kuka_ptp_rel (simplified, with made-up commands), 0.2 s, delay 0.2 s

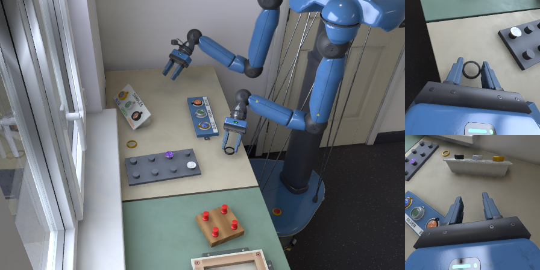R joints 41 -1 118 47 -89 126, 493 -355 118, 72 34 -60, 42 -91 0, 45. L joints -44 -8 112 -52 -100 -99, 414 136 38, 52 58 -63, 75 -67 1, 43. Torso joints 641. Base. Camera 1111 1255 1238, -34 -67 -65, -91 42 4

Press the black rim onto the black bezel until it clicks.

R: PTP_REL {A1 -0.03, A2 -0.07, A3 0.15, A4 -0.02, A5 -0.01, A6 0.04}
L: PTP_REL {A1 0.76, A2 2.06, A3 1.92, A4 6.81, A5 -2.73, A6 10.14}
L: GRIP(32.9)
